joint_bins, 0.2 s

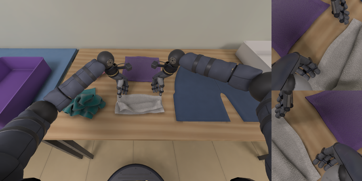R joints 77 34 -91 81 88 -67 25, 542 -125 854, -52 0 -86, 78 41 -47, 39, tips 15 20 124, 21 74 126, 4 74 125, -12 74 122, -28 77 110. L joints 52 22 -52 83 59 -91 26, 528 73 856, -51 0 -86, -78 41 47, 39, tips 15 -20 125, 21 -74 126, 4 -74 125, -13 -74 122, -28 -76 109. Torso joints 688. Base. Head 0 52. Camera 126 0 1393, 62 0 -78, 0 -100 0

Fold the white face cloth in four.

130 132 128 134 117 136 130 120 128 126 128 128 130 128 128 129 128 128 130 128 128 129 128 130 133 127 133 124 139 125 117 128 130 128 128 127 128 128 127 128 128 127 128 128 126 128 129 128 128 128 128 128
